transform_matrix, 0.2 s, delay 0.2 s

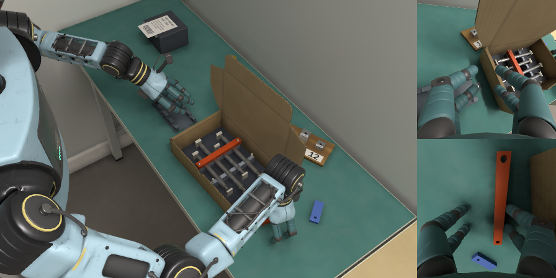R 542 -167 815, 0 -1 -100, -4 100 -1, 57, tips 19 -37 131, 19 37 131, -19 37 131, -19 -36 131. L 435 213 913, 68 -29 -67, -10 -95 31, 26, tips 18 21 131, 19 -21 131, -19 -21 131, -19 21 131. Base. Camera 232 -585 1777, 20 59 -78, 94 -33 -1
right matrix: -0.999 -0.040 0.004 0.542 -0.040 0.999 -0.007 -0.167 -0.004 -0.007 -1.000 0.815; gripper: 0.057; thumb: 0.019 -0.037 0.131; index: 0.019 0.037 0.131; middle: -0.019 0.037 0.131; ring: -0.019 -0.036 0.131
left matrix: 0.723 -0.096 0.684 0.435 0.148 -0.946 -0.289 0.213 0.675 0.311 -0.670 0.913; gripper: 0.026; thumb: 0.018 0.021 0.131; index: 0.019 -0.021 0.131; middle: -0.019 -0.021 0.131; ring: -0.019 0.021 0.131
base: 0.000 0.000 0.000

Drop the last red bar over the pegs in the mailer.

right gripper: 0.044; thumb: 0.019 -0.029 0.131; index: 0.019 0.030 0.131; middle: -0.019 0.030 0.131; ring: -0.019 -0.029 0.131
left middle: -0.019 -0.022 0.131
